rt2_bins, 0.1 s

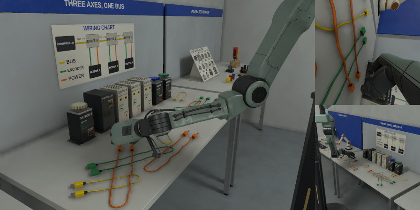R 392 551 56, 76 -31 -57, 37 93 0, 15, tips 19 32 149, 21 80 150, 8 52 90, -13 48 80. Base. Camera -474 861 521, 83 -44 -32, -47 -88 0

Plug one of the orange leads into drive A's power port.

0 127 124 127 128 128 128 223 128 128 128 128 128 128 128 128 128 128 128 128 128 128 128
